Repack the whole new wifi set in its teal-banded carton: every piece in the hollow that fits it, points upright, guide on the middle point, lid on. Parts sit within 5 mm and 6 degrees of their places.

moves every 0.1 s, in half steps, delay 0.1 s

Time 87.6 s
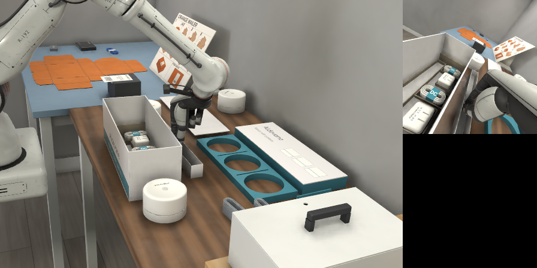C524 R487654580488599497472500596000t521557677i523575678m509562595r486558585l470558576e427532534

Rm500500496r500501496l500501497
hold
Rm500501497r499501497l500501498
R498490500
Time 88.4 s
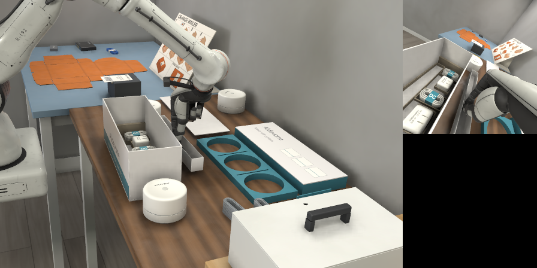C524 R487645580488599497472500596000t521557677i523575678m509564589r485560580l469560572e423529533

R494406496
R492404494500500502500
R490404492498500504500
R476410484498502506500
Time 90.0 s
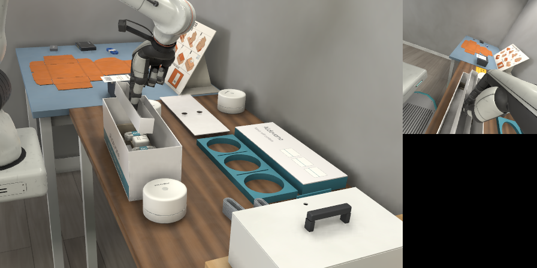C524 R457613559476597491478504597000t521557677i523575678m509564589r485560580l469560572e390513524

hold
hold
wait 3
R484504494
R470510488
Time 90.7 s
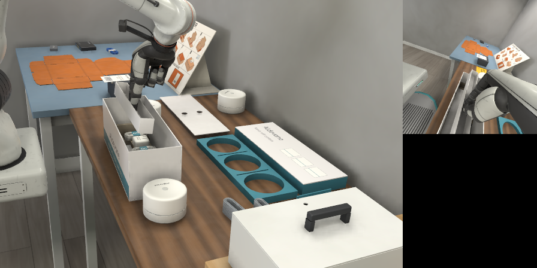C524 R456613558475596491478504597000t521557677i523575678m509564589r485560580l469560572e389513524

R470524488
R478538492
R488562494
R496578498
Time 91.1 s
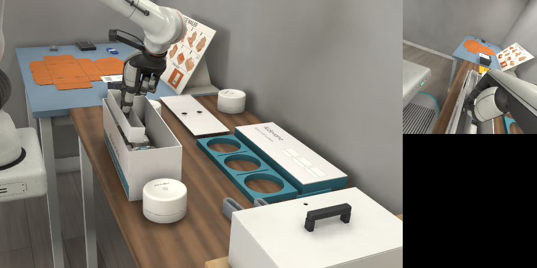C524 R451622556476597491478504597000t521557677i523575678m509564589r485560580l469560572e388512524

R500586498
R500584500
R498574500
R498560500
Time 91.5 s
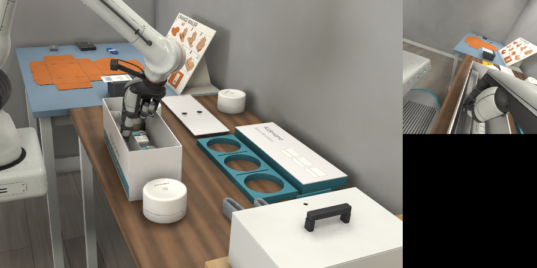C524 R451640556474596490478504597000t521557677i523575678m509564589r485560580l469560572e399515525

R498542498
R498528498
R498514502
R498508504
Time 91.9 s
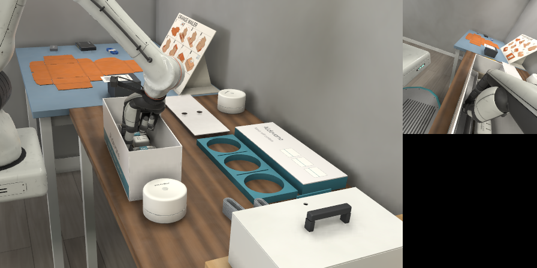C524 R451648556475597491478504597000t521557677i523575678m509564589r485560580l469560572e403517525

R500508502502500500500
R502508498504500502500t502513495i502487495r500501499
R502506498504500502500t503515495i503486495
R504502500502500500500
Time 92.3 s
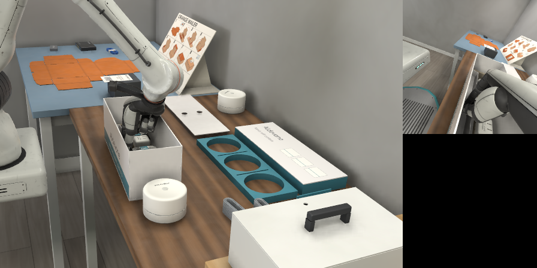C524 R451649557476597493477501597000t522557676i523575678m509564589r486561579l469560572e404517525

R500502500502500496500
R496504498502502492500
R492504496504502488500
R490504496504500488500
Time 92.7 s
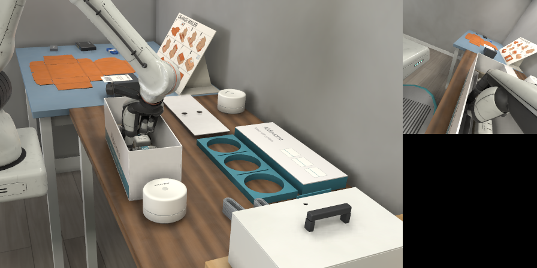C524 R451650557482598496478500598000t522557676i524575679m509564589r486561579l469560572e401516524

R490510496504500490500
R494512498502500492500t502511496i501489496
R496510498t500504499i500496499
Rt500499500i500501500
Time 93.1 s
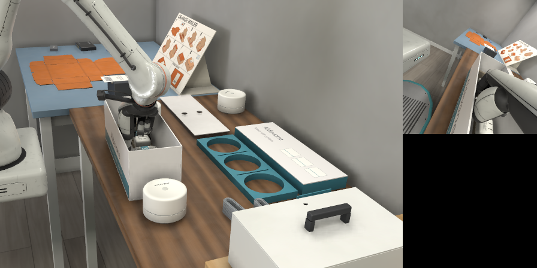C524 R450652556488599497478500598000t522556676i524576679m509564589r486561579l469560572e399515524

Rt500499500
Rt500498500i500502500
Rt501498500i500502500
Rt501494500i500507500m500499502r500499502l500499502
